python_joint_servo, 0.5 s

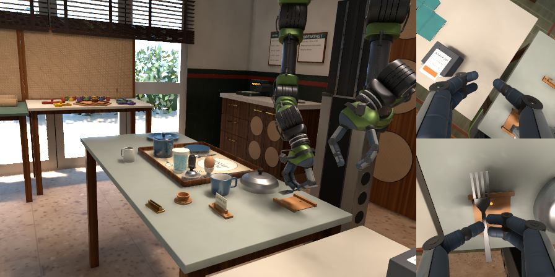R joints -49 18 72 29 -61 130, 405 225 59, 1 0 -100, 1 -100 0, 3, tips 0 -10 129, 12 10 131, -12 10 131. L joints 41 3 117 45 -100 86, 482 454 231, 37 21 -91, 50 -87 0, 26, tips 0 22 145, 12 -21 146, -12 -21 147. Torso joints 745. Base. Camera 1174 932 448, -50 -84 -23, -87 50 5
right.servo_j([-0.857, 0.313, 1.254, 0.509, -1.060, 2.274])
right.gripper.move(0.003)
right.move_thumb(0.000, -0.010, 0.129)
right.move_index(0.012, 0.010, 0.131)
right.move_middle(-0.012, 0.010, 0.131)
left.servo_j([0.714, 0.055, 2.042, 0.778, -1.748, 1.501])
left.gripper.move(0.026)
left.move_thumb(0.000, 0.022, 0.145)
left.move_index(0.012, -0.021, 0.146)
left.move_middle(-0.012, -0.021, 0.147)
torso.move(0.745)
base.move(0.000, 0.000, 0.000)

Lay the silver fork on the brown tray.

right.servo_j([-0.659, 0.103, 1.671, 0.559, -1.346, 2.211])
right.gripper.move(0.000)
right.move_thumb(0.000, -0.004, 0.126)
right.move_index(0.012, 0.005, 0.128)
right.move_middle(-0.012, 0.005, 0.128)
left.servo_j([0.715, 0.056, 2.040, 0.778, -1.748, 1.500])
left.move_index(0.012, -0.022, 0.146)
